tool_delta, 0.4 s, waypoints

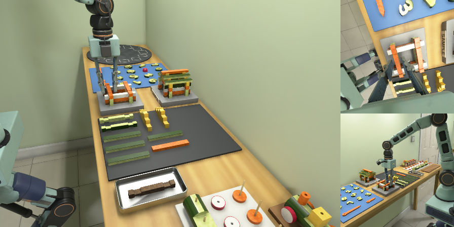R -212 370 767, 1 100 -1, 93 -1 36, 30. Base. Camera 448, 3 53 85, 100 -5 0

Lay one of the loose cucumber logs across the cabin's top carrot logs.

R497500475500500505500 B500500500
